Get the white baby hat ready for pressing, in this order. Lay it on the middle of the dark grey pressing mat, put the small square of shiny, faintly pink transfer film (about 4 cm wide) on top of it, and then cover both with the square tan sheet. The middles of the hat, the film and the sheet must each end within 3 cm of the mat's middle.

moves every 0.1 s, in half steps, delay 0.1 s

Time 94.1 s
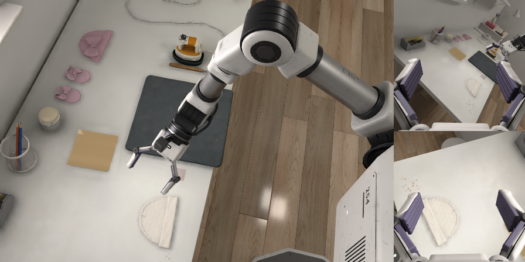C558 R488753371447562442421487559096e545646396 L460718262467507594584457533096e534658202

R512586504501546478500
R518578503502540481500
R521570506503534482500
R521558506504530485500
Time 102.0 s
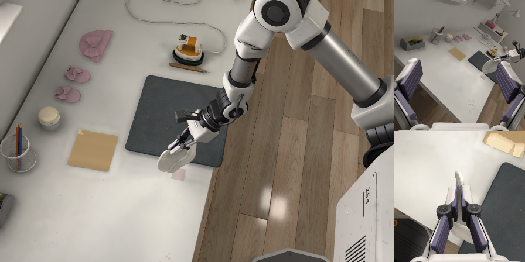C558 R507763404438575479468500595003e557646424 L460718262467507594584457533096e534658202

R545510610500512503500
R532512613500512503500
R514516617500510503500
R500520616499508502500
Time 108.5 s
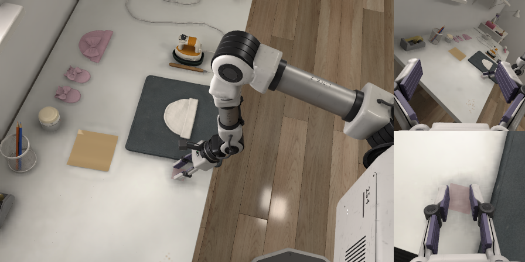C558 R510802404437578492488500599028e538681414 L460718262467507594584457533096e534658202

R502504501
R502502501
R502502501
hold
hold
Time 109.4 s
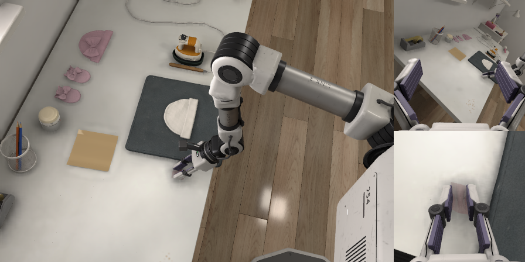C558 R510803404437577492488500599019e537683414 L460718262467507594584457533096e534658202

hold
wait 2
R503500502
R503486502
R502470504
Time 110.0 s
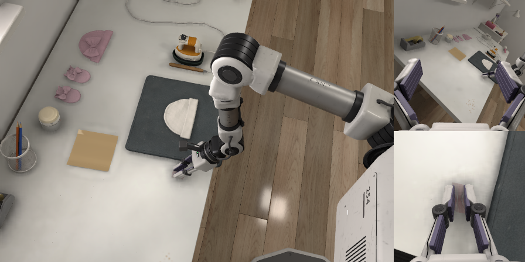C558 R510803404437577492488500599012e537683414 L460718262467507594584457533096e534658202

R501454506
R503446512498500499500
R503452522
R503466530
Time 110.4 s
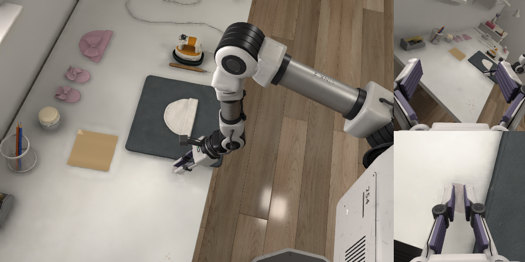C558 R510795405437578492488500599012e540675416 L460718262467507594584457533096e534658202

R502482524
hold
hold
hold
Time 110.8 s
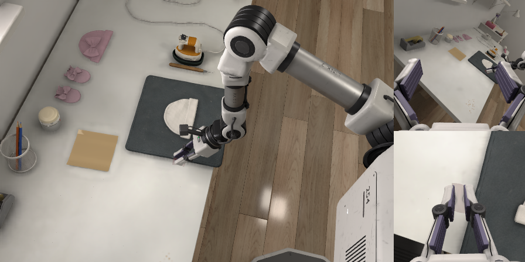C558 R510791409438578492487501599012e543670421 L460718262467507594584457533096e534658202

R503498512
R504498531500502500500
R503496552500504500500
R503494568502506501500
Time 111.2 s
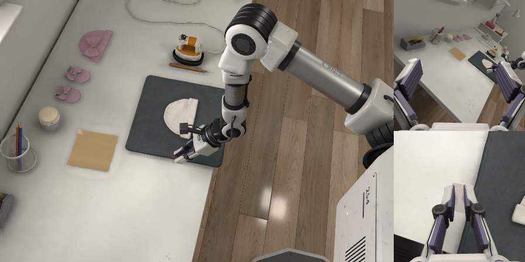C558 R510790411438578492488500599012e545670424 L460718262467507594584457533096e534658202

R506492585502508501500
R506492598500508500500
R506492610500510500500
R505492615501510498500
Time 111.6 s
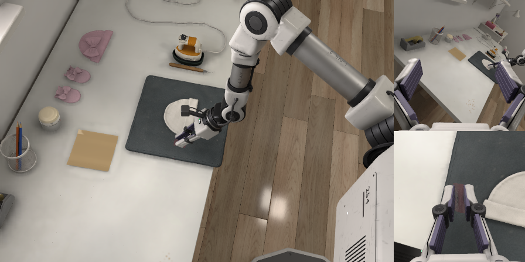C558 R510789427437578495492500600012e555670439 L460718262467507594584457533096e534658202

R505498609503510500500
R505506599503508500500
R504522574502506501500
R504536551500504500500
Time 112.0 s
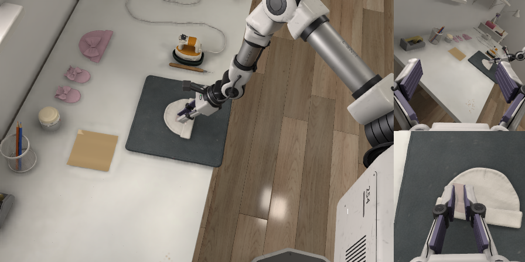C558 R511789448437578499498500600012e568672453 L460718262467507594584457533096e534658202

R503542525
R501536508
R501520498
hold
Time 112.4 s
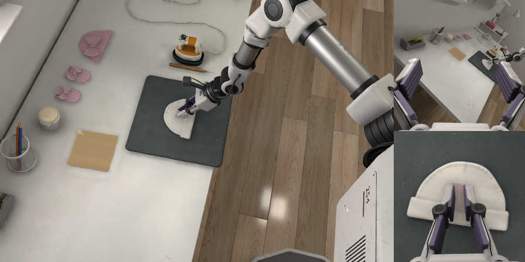C558 R511797455437578500500500600012e567679454 L460718262467507594584457533096e534658202

R503498500
hold
hold
R503500500500500500526
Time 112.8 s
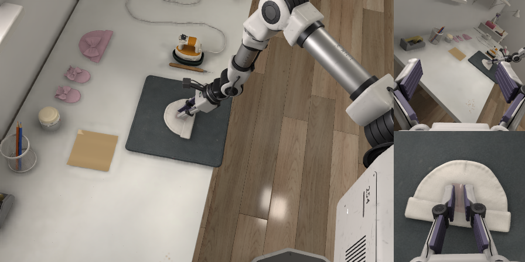C558 R511798455437578500500500600012e567679453 L460718262467507594584457533096e534658202

hold
R503498500
hold
R501486498
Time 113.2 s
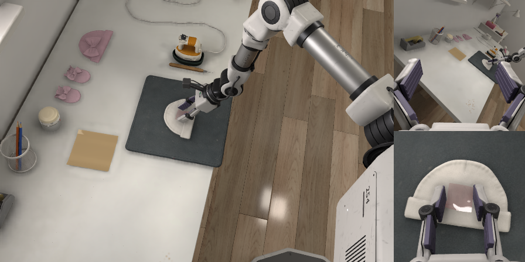C558 R511798455437578500500500600038e567679454 L460718262467507594584457533096e534658202

R501466498
R489446492502502501500
R466436482500502503500
R441444468500502503503
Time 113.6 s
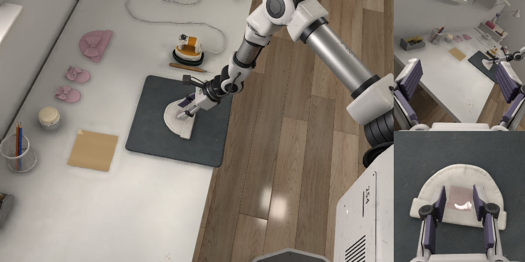C558 R510792455437578501501500600038e569675454 L460718262467507594584457533096e534658202

R422466458501504506500
R409488451501506506500
R403500449500506507500
R406504448500504507500
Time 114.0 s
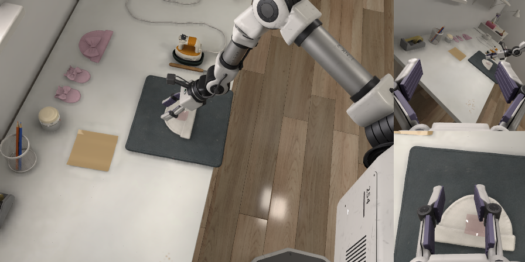C558 R496785447435576503503499600041e558670443 L460718262467507594584457533096e534658202

R408504450501504508500
R408504450501506508500
R403504449501506508500
R405504450501506508500
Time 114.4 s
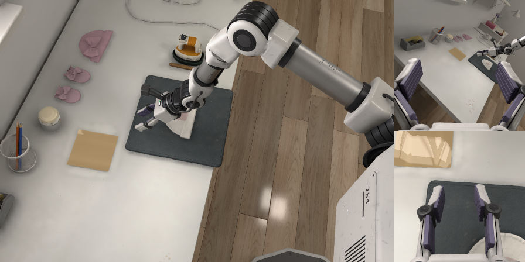C558 R477786437432573505507499600041e545674426 L460718262467507594584457533096e534658202

R410504454501504508500
R418504455500504507500
R428504463500504507500
R440502469
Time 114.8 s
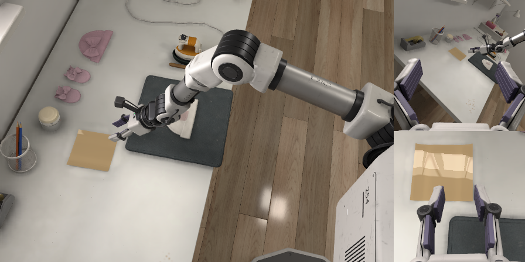C558 R459787427429570507510499600041e537681412 L460718262467507594584457533096e534658202

R453502476
R469502484
R486500492
hold
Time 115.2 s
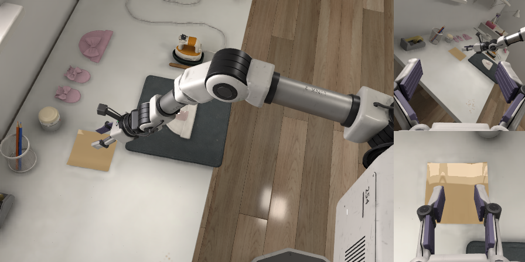C558 R448788422428569508511500599041e534687406 L460718262467507594584457533096e534658202

hold
hold
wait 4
R499512502
R487534500
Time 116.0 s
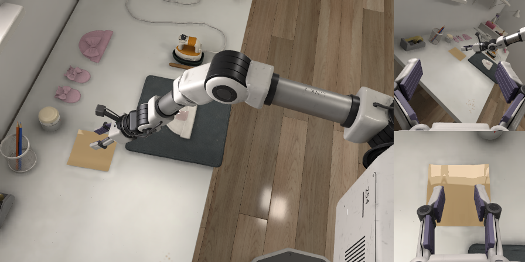C558 R448788421428568508511500599041e534688405 L460718262467507594584457533096e534658202

R480550500
R478546499
R486530499
R496514499
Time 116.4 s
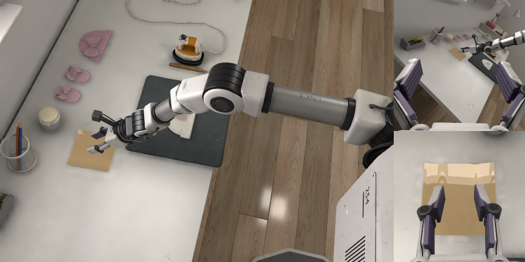C558 R444796421428569508511500599041e534699405 L460718262467507594584457533096e534658202

hold
R503498500499502502500
R503498500
R503500500
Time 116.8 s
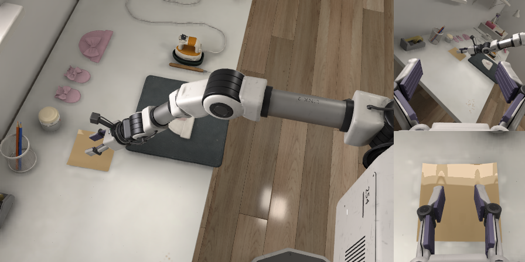C558 R443798421428568508511500599041e534702404 L460718262467507594584457533096e534658202

R506502499
R506500499
hold
hold
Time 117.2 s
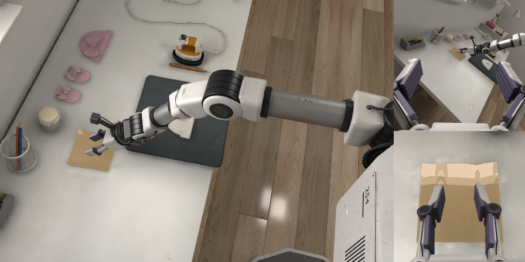C558 R443798421427568509512500599041e534702404 L460718262467507594584457533096e534658202

R503500500
R503502500
R506504499
R506502499
hold
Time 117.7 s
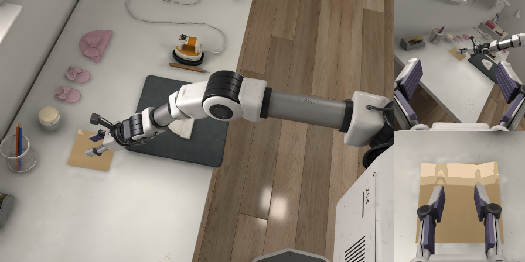C558 R443799421427568508512500599041e534703404 L460718262467507594584457533096e534658202

R503500500
hold
R506500499
R506500499
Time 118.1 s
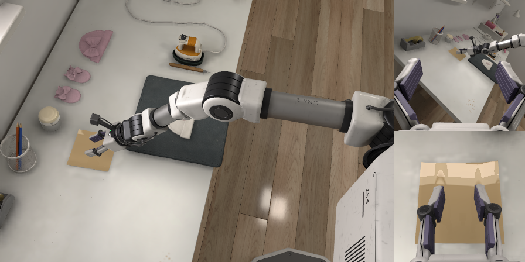C558 R443800421427568509512500599041e534704404 L460718262467507594584457533096e534658202

hold
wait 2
R506500499
R506502499
R504504501
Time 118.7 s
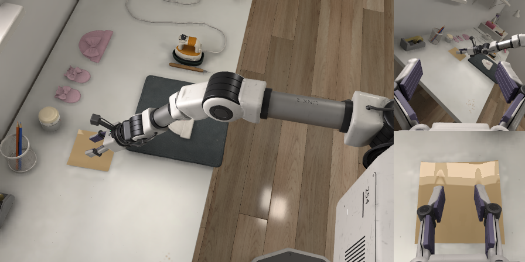C558 R443800421427568509512500599041e534704404 L460718262467507594584457533096e534658202

hold
R506502499
R504500498
R504500498
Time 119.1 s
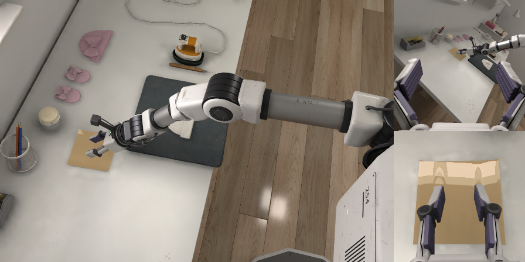C558 R443801422427568509512500599041e534705404 L460718262467507594584457533096e534658202

hold
R506500499
hold
hold
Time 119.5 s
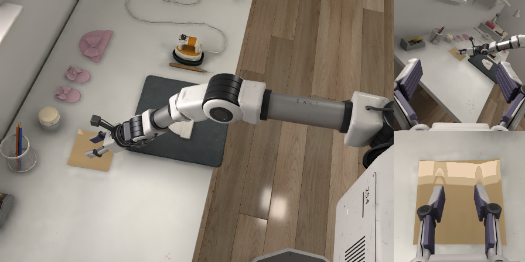C558 R443801421427568508512500599041e534706404 L460718262467507594584457533096e534658202

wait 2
R504500501
R504502501
R504504501
R504502498
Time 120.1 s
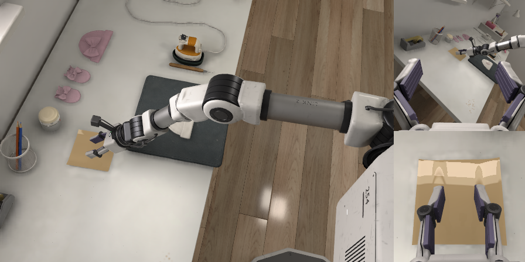C558 R443802421427568508512500599041e534706404 L460718262467507594584457533096e534658202

hold
R506500499
R506500499
hold
R506500499
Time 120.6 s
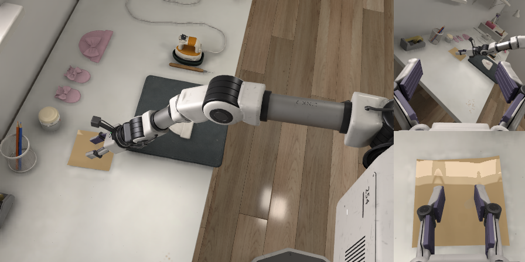C558 R443803421427568509512500599041e535707404 L460718262467507594584457533096e534658202

R506500499500500500497
R506500499500500500509
hold
hold
hold
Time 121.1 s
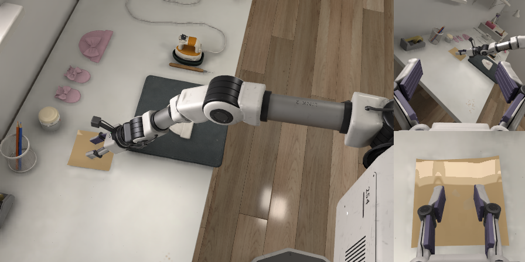C558 R443803421427568509512500599040e535707404 L460718262467507594584457533096e534658202

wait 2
R506500499500500500490
R506500499500500500490
R504500498500500500490
R503502500500500500490
R504502501500500500490
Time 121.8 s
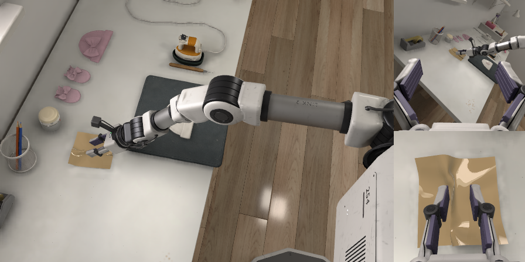C558 R443803421427568509512500599029e535707404 L460718262467507594584457533096e534658202

R506502499500500500490
R506502499500500500490
R506500499500500500494
R506498499498500499495
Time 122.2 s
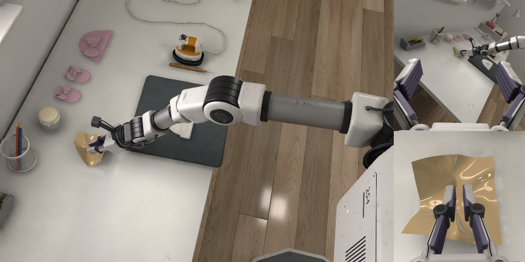C558 R443803421427568509512500599009e535707404 L460718262467507594584457533096e534658202

R504494498
R504488498
R506482499
R506474499
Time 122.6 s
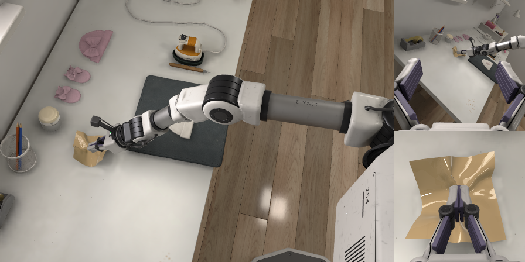C558 R443802421428568508512500599000e534706404 L460718262467507594584457533096e534658202

R506468499
R506464499
R507460500
R510460503500498500500
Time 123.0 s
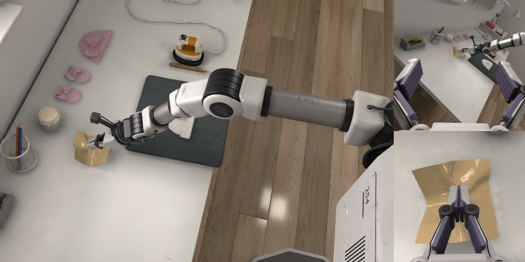C558 R443797421427568508512500599000e534700404 L460718262467507594584457533096e534658202

R516460505
R520466507
R520476507
R514488505
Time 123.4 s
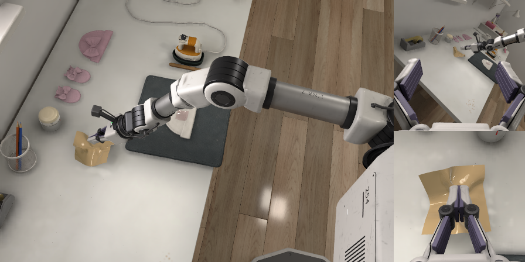C558 R445789422427568508511500599000e534692406 L460718262467507594584457533096e534658202

R509494502
hold
hold
hold
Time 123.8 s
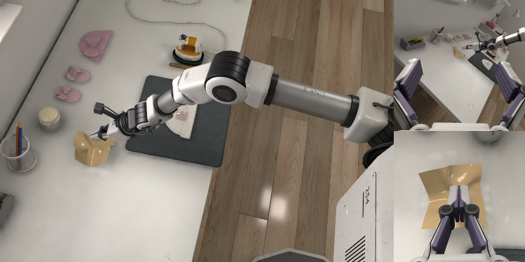C558 R446788423427568508511500599000e534689406 L460718262467507594584457533096e534658202

R503504500500496500540
R501510498500494500540
R497518498500488500540
R496524495499484502538
